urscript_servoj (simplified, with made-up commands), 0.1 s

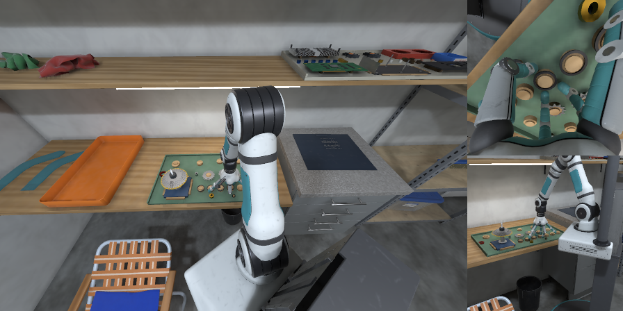R joints 22 19 132 0 29 15, 417 -142 33, -1 0 -100, 80 -60 -1, 49, tips 0 -33 147, 112 -36 129, 19 26 146, -19 26 147, -113 -37 129. Torso joints 632. Base. Camera 7 138 781, 57 -42 -71, -59 -81 0
servoj([0.3773, 0.3365, 2.2958, -0.0058, 0.5148, 0.2671])
rq_move(176)
set_thumb([0.000, -0.033, 0.147])
set_index([0.112, -0.036, 0.129])
set_middle([0.019, 0.026, 0.146])
set_ring([-0.019, 0.026, 0.147])
set_little([-0.113, -0.037, 0.129])
set_torso([0.632])
set_base([0.000, 0.000, 0.0000])

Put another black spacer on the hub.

servoj([0.3785, 0.3393, 2.2984, -0.0055, 0.5075, 0.2657])
rq_move(175)
set_index([0.113, -0.036, 0.129])
set_middle([0.020, 0.026, 0.147])
set_ring([-0.020, 0.027, 0.146])
set_little([-0.113, -0.036, 0.129])
set_base([0.000, 0.000, -0.0004])
